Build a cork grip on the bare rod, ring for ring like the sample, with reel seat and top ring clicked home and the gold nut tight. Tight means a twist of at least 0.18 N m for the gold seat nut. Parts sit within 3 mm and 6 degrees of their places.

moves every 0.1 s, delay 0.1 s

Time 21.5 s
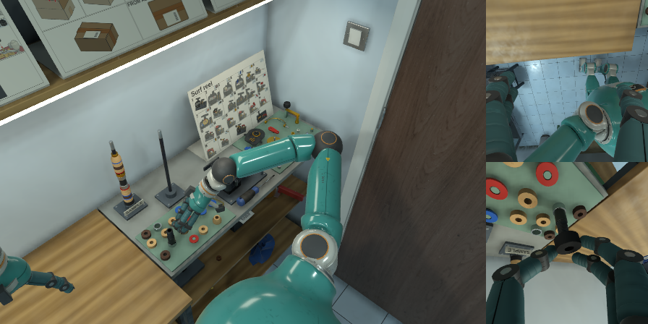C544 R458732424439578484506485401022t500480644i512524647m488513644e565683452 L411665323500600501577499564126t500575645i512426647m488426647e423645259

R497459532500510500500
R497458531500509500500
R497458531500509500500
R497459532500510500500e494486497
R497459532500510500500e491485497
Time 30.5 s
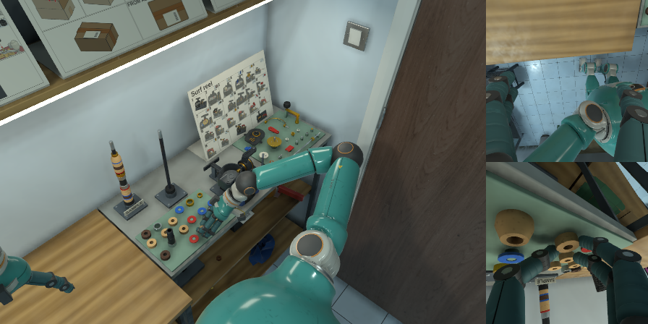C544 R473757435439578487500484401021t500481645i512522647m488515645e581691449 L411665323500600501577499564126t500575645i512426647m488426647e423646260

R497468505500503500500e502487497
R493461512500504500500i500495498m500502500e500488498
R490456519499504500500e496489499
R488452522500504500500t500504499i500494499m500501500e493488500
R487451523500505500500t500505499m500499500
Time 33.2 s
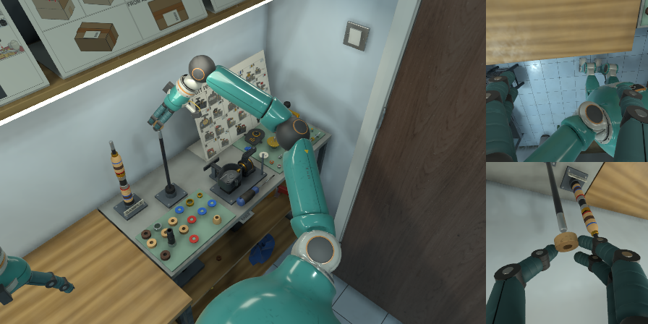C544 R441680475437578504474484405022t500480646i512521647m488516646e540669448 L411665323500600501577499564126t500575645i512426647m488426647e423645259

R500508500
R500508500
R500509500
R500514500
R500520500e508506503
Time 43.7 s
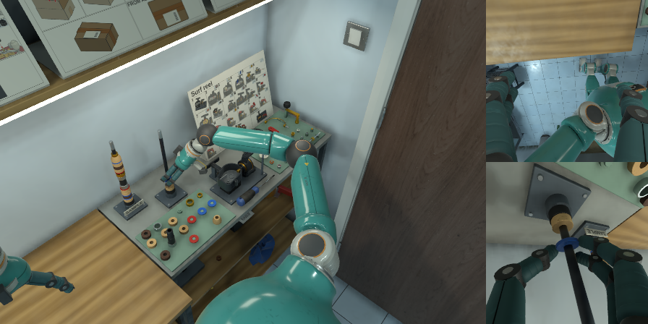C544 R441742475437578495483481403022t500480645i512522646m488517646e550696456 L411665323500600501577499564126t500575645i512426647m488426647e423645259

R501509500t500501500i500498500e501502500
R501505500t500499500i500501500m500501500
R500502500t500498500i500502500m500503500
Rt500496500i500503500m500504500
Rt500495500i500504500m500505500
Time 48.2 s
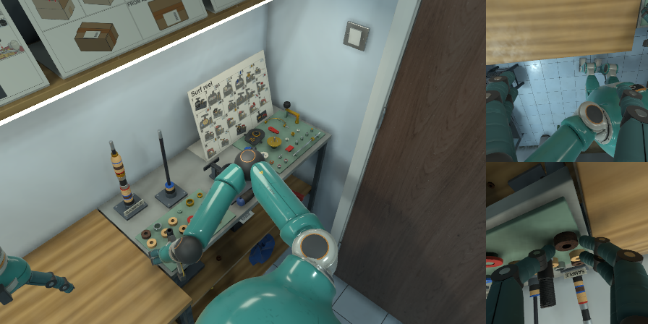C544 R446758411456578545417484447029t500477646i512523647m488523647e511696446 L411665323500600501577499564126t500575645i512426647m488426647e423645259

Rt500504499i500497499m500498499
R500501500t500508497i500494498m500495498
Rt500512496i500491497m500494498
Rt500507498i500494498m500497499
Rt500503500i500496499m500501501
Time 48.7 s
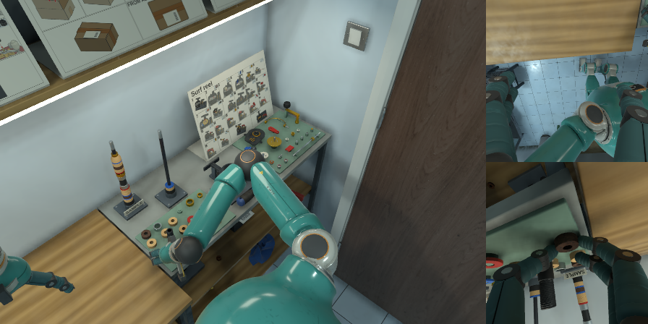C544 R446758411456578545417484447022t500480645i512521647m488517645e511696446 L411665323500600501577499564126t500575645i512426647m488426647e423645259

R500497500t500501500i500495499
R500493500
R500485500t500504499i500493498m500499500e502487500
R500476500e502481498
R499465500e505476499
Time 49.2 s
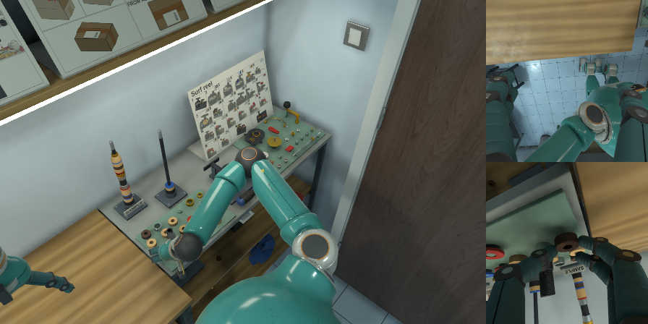C544 R447754411456578545417484447023t500480645i512521647m488518646e512694446 L411665323500600501577499564126t500575645i512426647m488426647e423645259

R500457501i500494499m500501500e508473499 Le499500499
R502454508500497500500m500501500e519472502
R503457520500492500500
R505460529500488500500i500493498m500499500
R505462534500485500500m500499500
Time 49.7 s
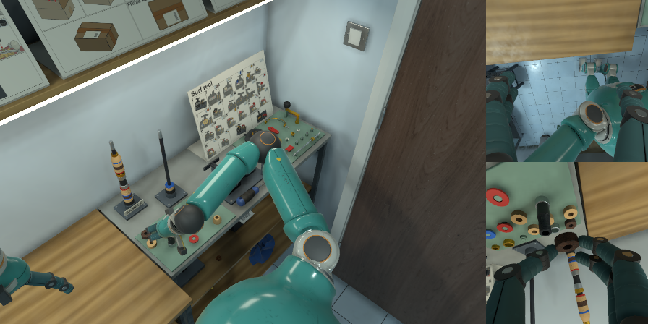C544 R447731416453578541421484441023t500480645i512522647m488518646e521680448 L411665323500600501577499564126t500575645i512426647m488426647e423645259

R505465535500483500500
R506465536500482500500
R506465536500482500500
R506465535500482500500
R505465536500482500500
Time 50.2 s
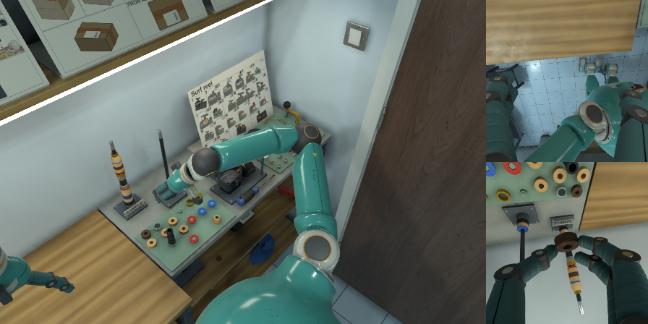C544 R450711435442578524444483419022t500480645i512521647m488517646e549676452 L411665323500600501577499564126t500575645i512426647m488426647e423645259

R505465536500482500500
R505465535500482500500e511497498
R505465535501482500500
R505466535501483500500
R504468534500483500500
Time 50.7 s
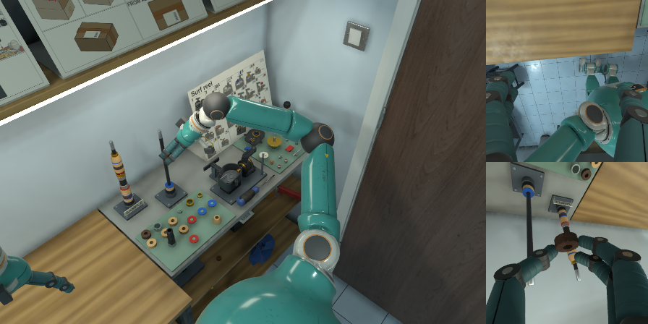C544 R452691455437577503475483405022t500480645i512521647m488517646e558675451 L411665323500600501577499564126t500575645i512426647m488426647e423645259

R499471532501486500500
R492479529501492500500t500505499
R484487525t500506498i500492497m500499499
R479494522t500507497i500491497m500498499
R479499517t500508497i500490497m500497499
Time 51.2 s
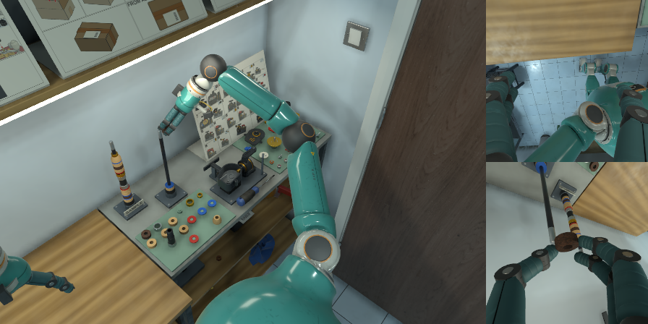C544 R447678470437577492491483402022t500480646i512521647m488516645e545673451 L411665323500600501577499564126t500575645i512426647m488426647e423645259

R484502511t500509497i500489497
R491502506t500507498i500490497e489495498
Rt500503499i500492498m500502501
R499500500m500503501
R500500500i500493498
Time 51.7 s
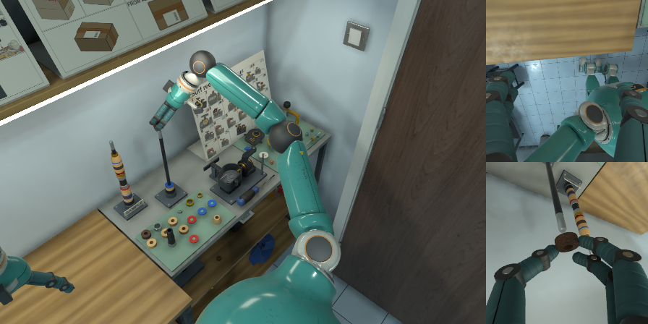C544 R441679474437578493491484402021t500480645i512522647m488515645e535672449 L411665323500600501577499564126t500575645i512426647m488426647e423645259

R500500501500500500500
hold
hold
R500503501499500500500
R500506502497500500500
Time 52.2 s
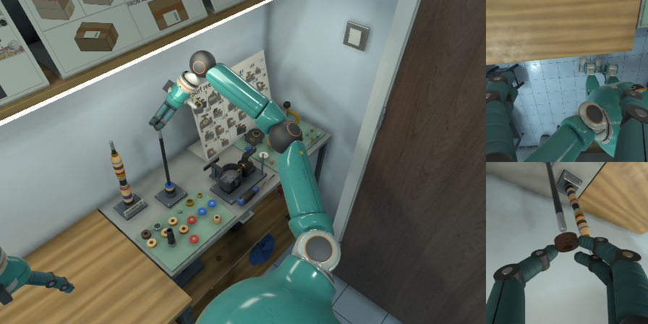C544 R441679475437578493491483402022t500480645i512521647m488517646e535672449 L411665323500600501577499564126t500575645i512426647m488426647e423645259

R499508502
R499508500
R500507499
R501508500
R500512500
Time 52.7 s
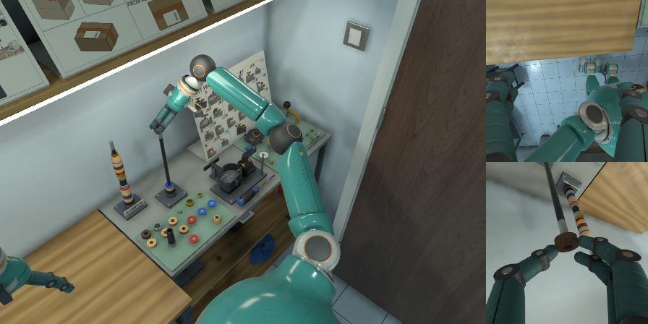C544 R441683475437577491491481402022t500480645i512521647m488517646e536674450 L411665323500600501577499564126t500575645i512426647m488426647e423645259

R500517500
R500524500
R500531501
R500534501e512514505
R500534500
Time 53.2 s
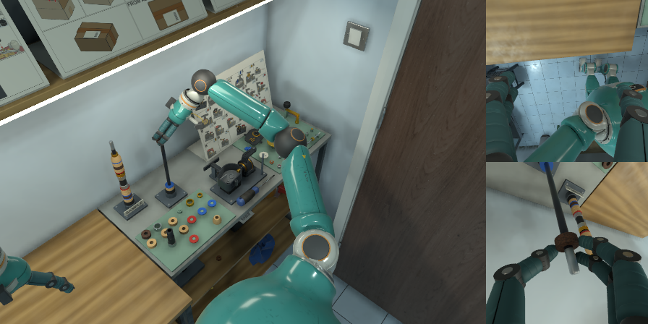C544 R441696475437577491491481402022t500480645i512522647m488517646e540680452 L411665323500600501577499564126t500575645i512426647m488426647e423645259

R501534500i500492498
R500534500
R500534500
R500534501
R500534501e506511502
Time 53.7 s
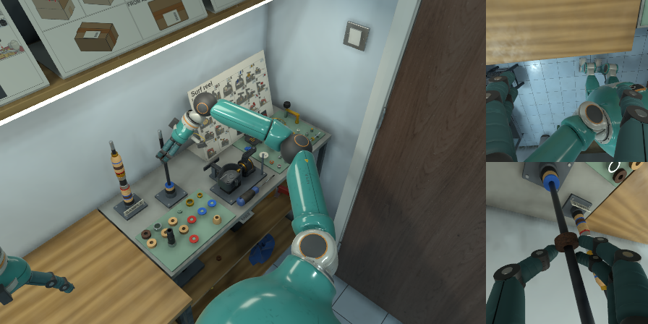C544 R441715475437577491491481402022t500480645i512521647m488517646e545689455 L411665323500600501577499564126t500575645i512426647m488426647e423645259

R500534500
R501534500
R501535500
R500532500
R500530500
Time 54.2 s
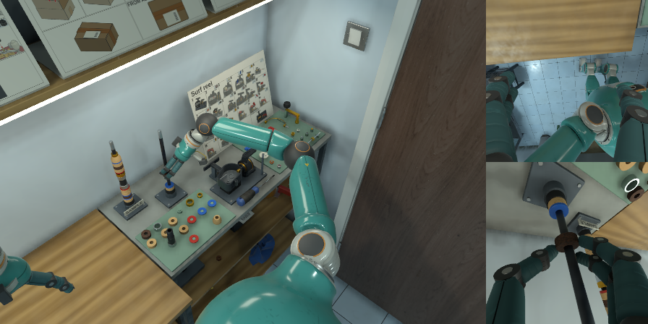C544 R441734475437577491491481402022t500480645i512522647m488517646e548696456 L411665323500600501577499564126t500575645i512426647m488426647e423645259

R500525500500500499500
R500518500t500502500i500494498
R500510501t500501500i500498500
R500505500t500499500i500501500m500501500
Rt500498500i500502500m500503500
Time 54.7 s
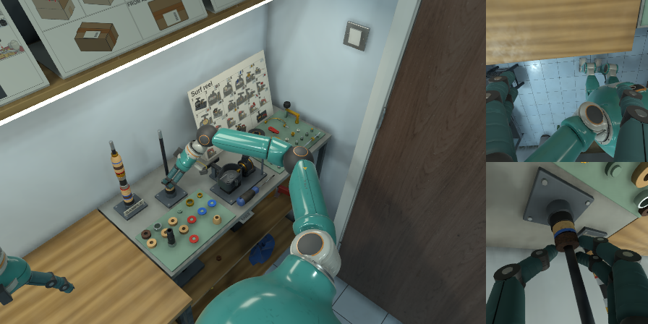C544 R441744475438578491491481402023t500480645i512522647m488517646e548702456 L411665323500600501577499564126t500575645i512426647m488426647e423645259

R500500500t500496500i500503500m500504500
Rt500495500i500504500m500505500
Rm500506501
Rt500497500m500505501
Ri500500499m500504501
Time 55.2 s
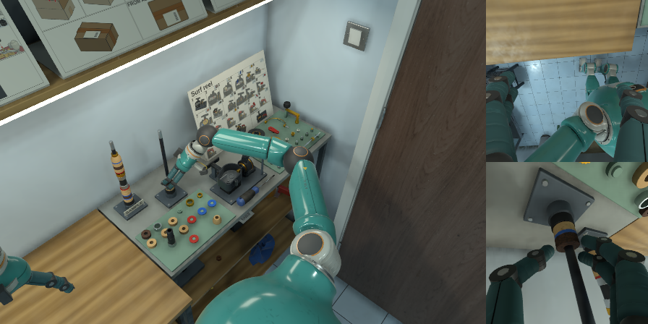C544 R441744475438578491491481402034t500474646i512526647m488523646e548702456 L411665323500600501577499564126t500575645i512426647m488426647e423645259

R504500500
R509499501
R518498501e516494500
R528498501e526494499
R533499493500498500500e532493497
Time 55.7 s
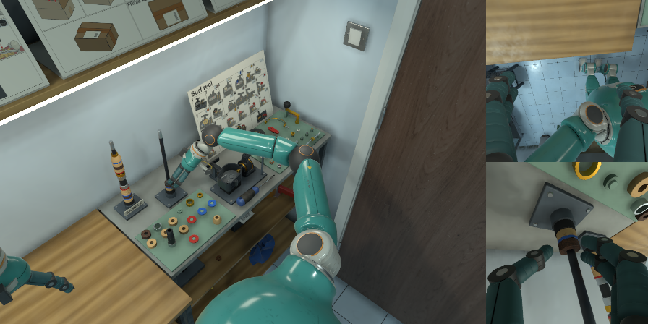C544 R447744475438578491491481402036t500473646i512526646m488526647e552701456 L411665323500600501577499564126t500575645i512426647m488426647e423645259

R533500481501495500500
R532501470501493501500
R531503463501492500500
R527505465501493500500
R521510471501495500500
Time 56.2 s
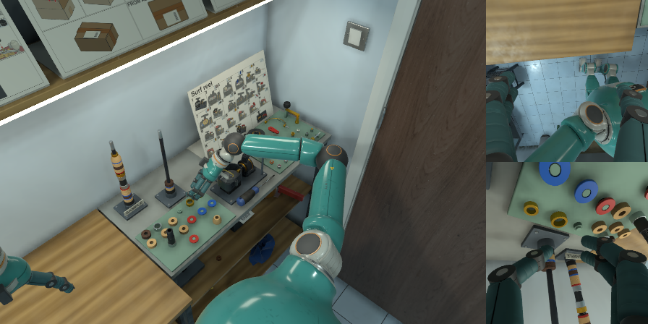C544 R465744462439578486501483401036t500473646i512526646m488526647e572697453 L411665323500600501577499564126t500575645i512426647m488426647e423645259

R515512480
R509511488
R504508494
hold
hold
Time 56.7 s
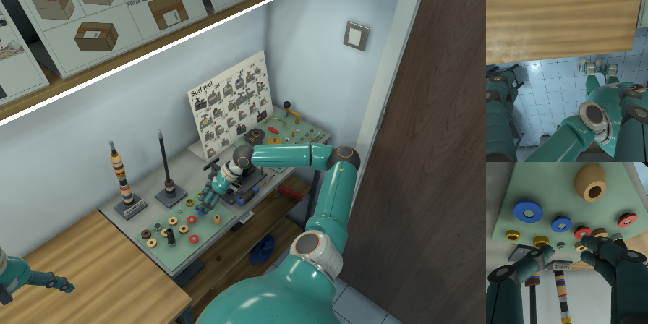C544 R471749454439578485504484401036t500473646i512526646m488526647e580696450 L411665323500600501577499564126t500575645i512426647m488426647e423645259

hold
R500504500
R500508500
R500512501
R499514501e497502502
R500514500
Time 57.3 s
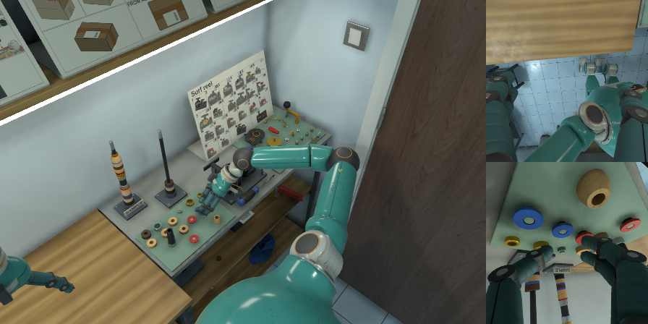C544 R471753454439578485504484401036t500473646i512526646m488526647e580697450 L411665323500600501577499564126t500575645i512426647m488426647e423645259

R500512500t500504500i500496500m500496500
R500508500t500505500m500495500
R500504500t500505500i500495500m500495500
R500502500t500504500i500495500m500496500
Rt500503499i500498500m500498499
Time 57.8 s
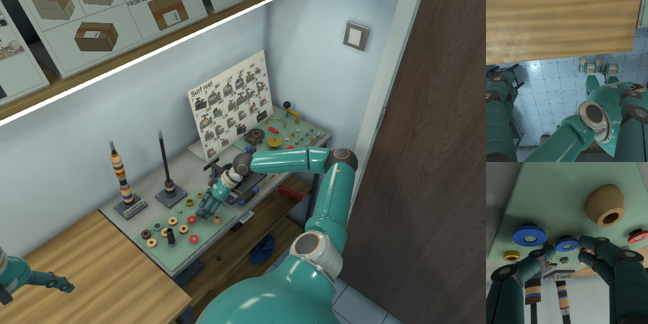C544 R471758454439578485504484401028t500477646i512523646m488522647e579699451 L411665323500600501577499564126t500575645i512426647m488426647e423645259

Rt500507498i500496499m500495499
Rt500511497i500493498m500493498
R500500499t500510497i500492498
R500496499t500510497i500490497m500494498
R500490499t500509497
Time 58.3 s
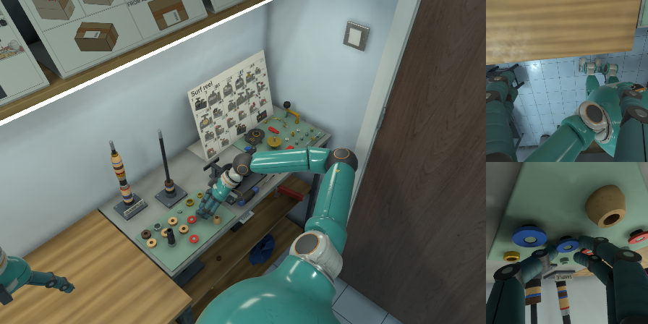C544 R471758454439578485504484401021t500480645i512522647m488515645e579699451 L411665323500600501577499564126t500575645i512426647m488426647e423645259

R499480500t500508498m500499500
R498471503500501500500t500505499i500493499m500502501
R495463506500502500500t500501500i500496499m500505502
R492457509500503500500i500494498m500504501
R490453512500503500500t500502499i500493498e490487502
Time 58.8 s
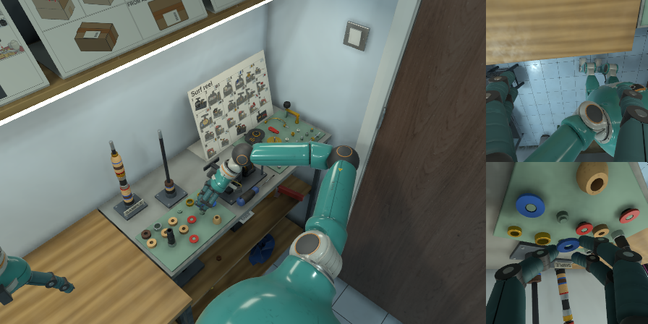C544 R470746455439578486502484401020t500481645i512523647m488514645e579695450 L411665323500600501577499564126t500575645i512426647m488426647e423645259

R489452513500502500500t500504499i500493498m500499500e487487503
R489451513500502500500t500505499m500499500e484489504
R489452513499503500500e482489504
R489452512499503500500
R489453512500503500500t500505498
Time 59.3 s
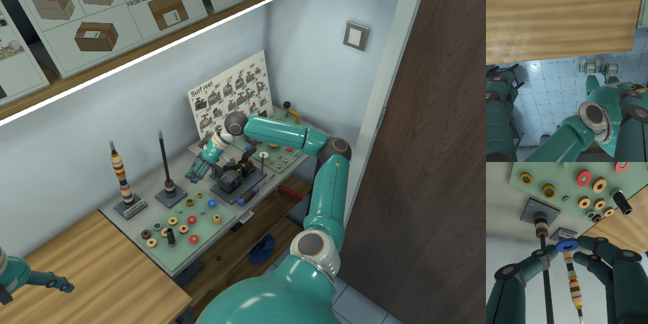C544 R464719462438578488498483401022t500480646i512522647m488515646e572688452 L411665323500600501577499564126t500575645i512426647m488426647e423645259

R489452513
R489452513501502500500
R488453513501503500500e474481499
R487456512500503500500
R483465511
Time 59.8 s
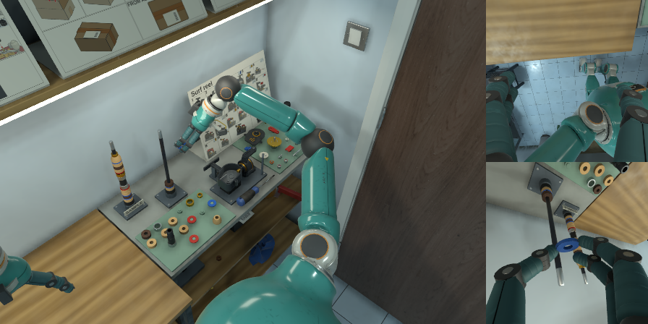C544 R458692469438578491493484402021t500480645i512522647m488515646e558681453 L411665323500600501577499564126t500575645i512426647m488426647e423645259

R478476510
R474488509t500506498i500493498m500499499
R472495508t500504499m500499500
R478500506t500506498
R485501503t500504499
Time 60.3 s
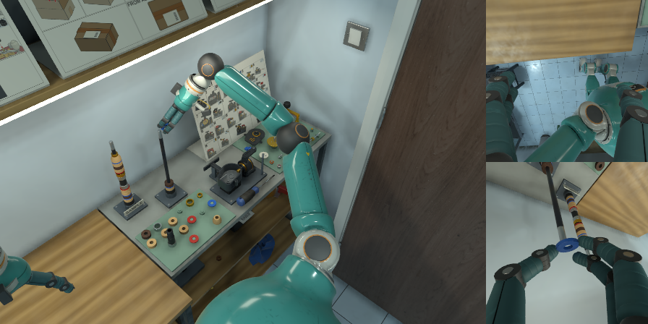C544 R446681474438578492492483402021t500480645i512522647m488514645e539674450 L411665323500600501577499564126t500575645i512426647m488426647e423645259

R493501501
Rm500501500
hold
hold
R500503501
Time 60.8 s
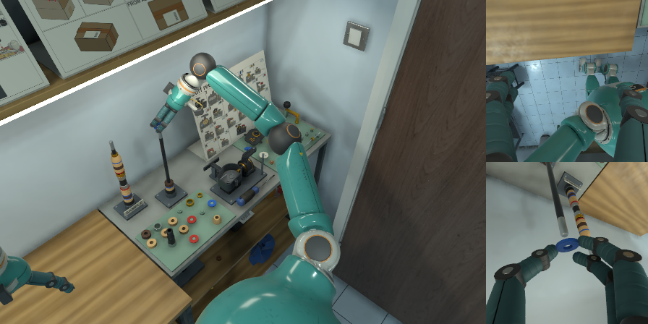C544 R441681475438578492492484402021t500480646i512522647m488515645e535674450 L411665323500600501577499564126t500575645i512426647m488426647e423645259

R500506501
R500508501
R500508500
R500508500
R500509500
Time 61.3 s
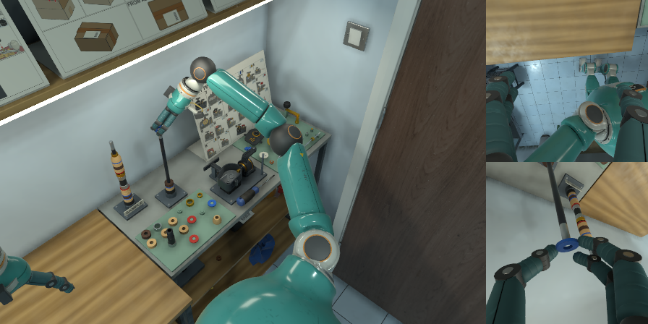C544 R441685475438578492492484402022t500480646i512522647m488515646e536676451 L411665323500600501577499564126t500575645i512426647m488426647e423645259

R500514500e508504502
R500520500
R500528500
R500533501
R500536501
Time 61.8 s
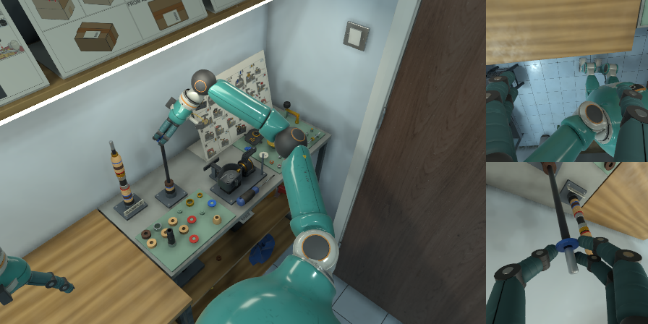C544 R441696475438578492492484402022t500480646i512522647m488515646e540680452 L411665323500600501577499564126t500575645i512426647m488426647e423645259

R500536500
R500536500
R500536500e510514503
R500536500e508513502
R500536500e507514502
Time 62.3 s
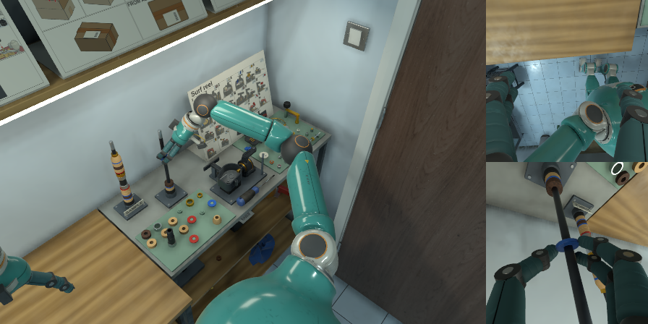C544 R441716475438578492492483402021t500480646i512522647m488515646e545690455 L411665323500600501577499564126t500575645i512426647m488426647e423645259

R500537500
R501537500
R500534501
R500533500
R500527500
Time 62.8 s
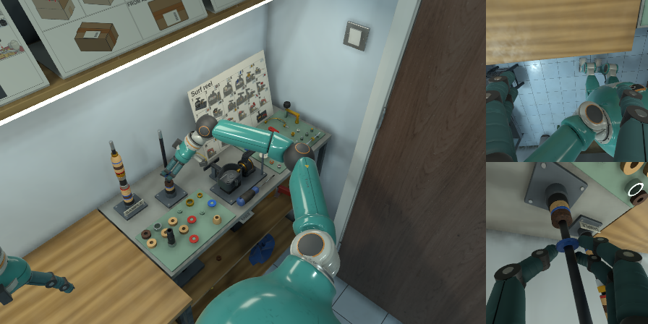C544 R441736475438578492492483402021t500480646i512522647m488515646e548698456 L411665323500600501577499564126t500575645i512426647m488426647e423645259

R500519500t500504499i500495499
R500510500t500501500i500498500
R500505500t500499500i500501500m500501500
Rt500498500i500502500m500503500
Rt500496500i500503500m500504500
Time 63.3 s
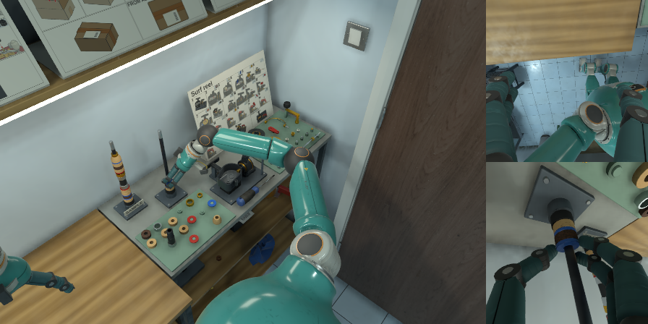C544 R441743475438578492492483402023t500479646i512523647m488515646e549703456 L411665323500600501577499564126t500575645i512426647m488426647e423645259

Rt500495500i500504500m500505500
Rt500495500i500504500m500508501
Ri500501500m500507501
R501500500
R505499501
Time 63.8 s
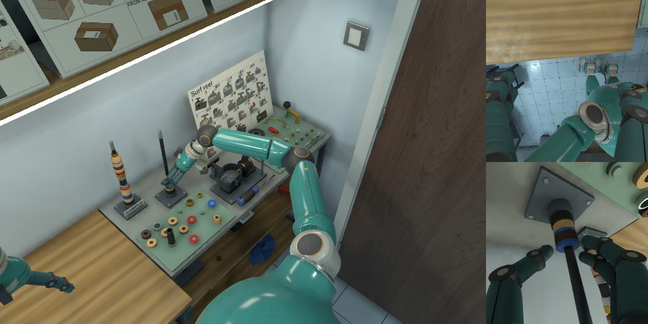C544 R441743475438578492492483402035t500473646i512527647m488524646e549703456 L411665323500600501577499564126t500575645i512426647m488426647e423645259

R511499501m500502500e510495500
R519499501
R525498501
R522500494
R513502484500499500500
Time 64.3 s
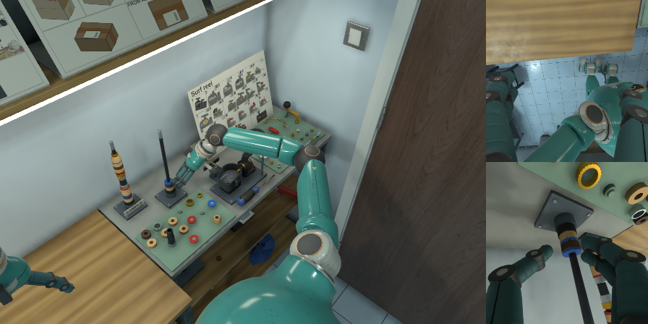C544 R450743475438578492491484402036t500473646i512526647m488526646e556701456 L411665323500600501577499564126t500575645i512426647m488426647e423645259

R503506473500496500500
R495508465500494500500
R491510459500493500500e498499500
R490511456500493500500e494502501
R491509461500493500500e494503501
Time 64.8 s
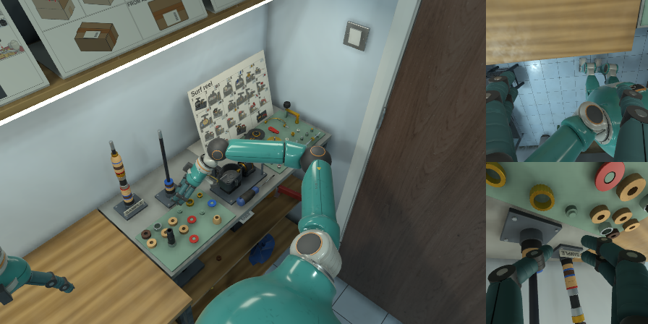C544 R450746457438578487500484401036t500473646i512526647m488526646e561701455 L411665323500600501577499564126t500575645i512426647m488426647e423645259

R493508467500494500500
R495503477500496500500
R497504485
R498502493499499500500
hold
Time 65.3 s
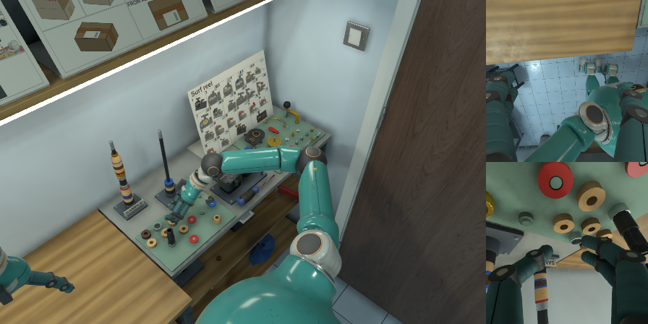C544 R448750443440578482508484402036t500473646i512526647m488526646e558702456 L411665323500600501577499564126t500575645i512426647m488426647e423645259

hold
hold
R500503500
R500507500
R500512501
R500514501
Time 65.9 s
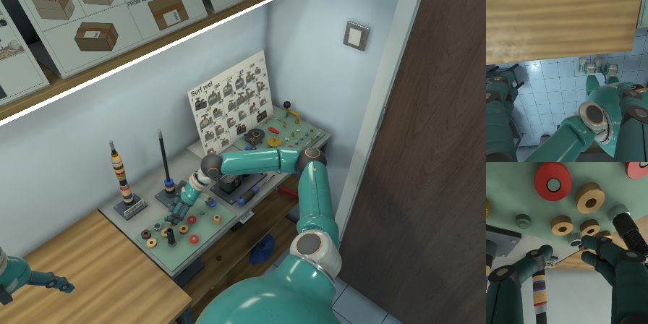C544 R447751443440578482508483402036t500473646i512526647m488526646e558703456 L411665323500600501577499564126t500575645i512426647m488426647e423645259

R500513500
R499511500t500505500i500495500m500496500
R500508500t500506500i500494500m500495500
R500504500t500506500
R500501500i500496499m500495500
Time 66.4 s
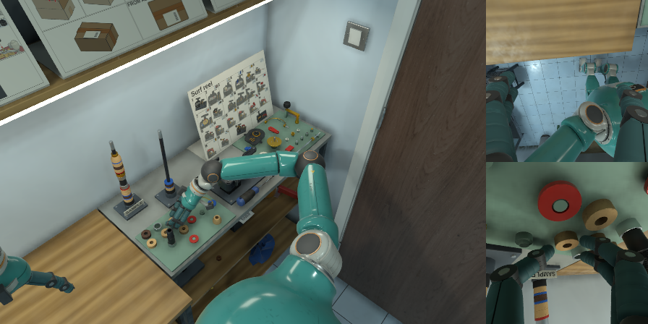C544 R447758443440578482508483402030t500476646i512523647m488524646e557706456 L411665323500600501577499564126t500575645i512426647m488426647e423645259

R500501499t500503499m500499500
Rt500507497i500495498m500497499
Rt500510496i500492498m500495498
R500500500t500511496i500491497m500494498
R500495500t500506498i500493498m500498499
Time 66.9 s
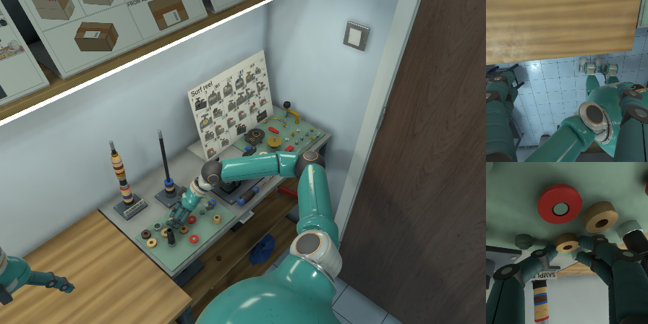C544 R447758443440578482508483402023t500480645i512521647m488519646e557707456 L411665323500600501577499564126t500575645i512426647m488426647e423645259

R500489500t500502500i500494499m500502501
R500480501501501500500i500493498
R500472503500502500500
R502462508500502500500t500503499e502482500
R504455513500503500500e503479499
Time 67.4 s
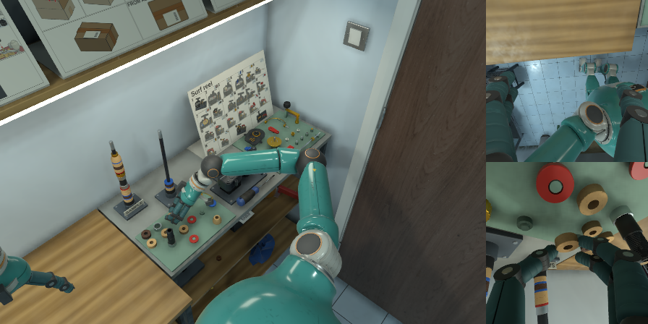C544 R447750444439578483507483402023t500480645i512521647m488518646e558703456 L411665323500600501577499564126t500575645i512426647m488426647e423645259

R504452515500503500500e504478498
R504451517500503500500
R505453517500503500500
R505451517500504500500
R504451517500504500500
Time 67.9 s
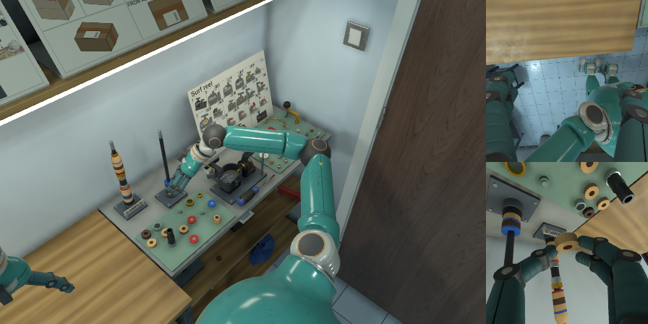C544 R450724452438578487501484401023t500479645i512521647m488518646e559692455 L411665323500600501577499564126t500575645i512426647m488426647e423645259

R504451517500503500500
R504452516500503500500e492481497
R505452516500503500500e491478496
R504452517500503500500
R502455517500503500500
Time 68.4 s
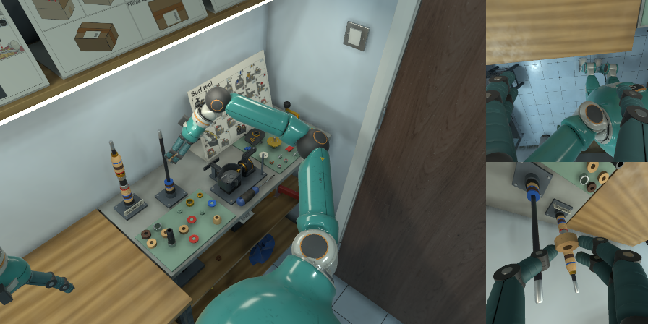C544 R452697462438578490495484401023t500479645i512521647m488518646e556682453 L411665323500600501577499564126t500575645i512426647m488426647e423645259

R496464517500503500500t500505499m500499500
R489473517i500494499
R481485517t500506498i500493498
R476494516t500504499i500494499
R480500512t500504499i500493499
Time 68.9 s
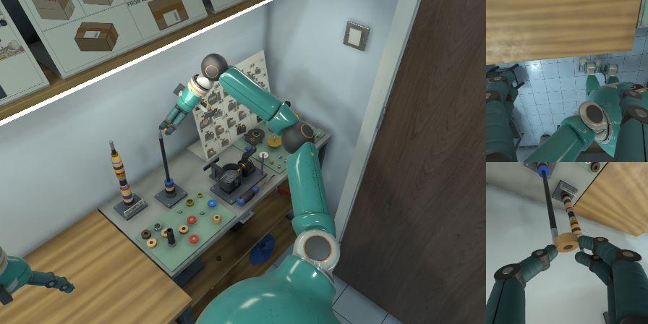C544 R448679471437578492492483402023t500480645i512522647m488518646e542674451 L411665323500600501577499564126t500575645i512426647m488426647e423645259

R487501507i500493498
R494501504
hold
hold
hold
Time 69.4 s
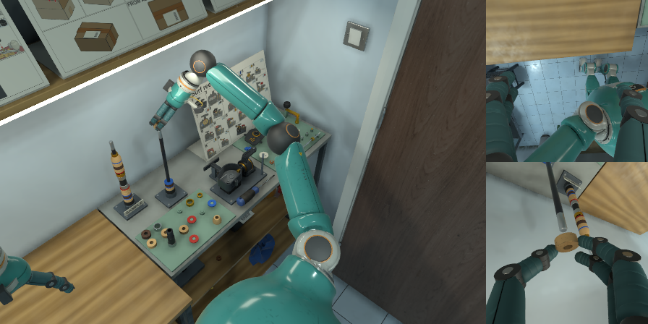C544 R442679475437578492491484402023t500480646i512521647m488518646e534674449 L411665323500600501577499564126t500575645i512426647m488426647e423645259

R500504501498500499500
R499507502496500499500
R499509501
R500508500
R500507500
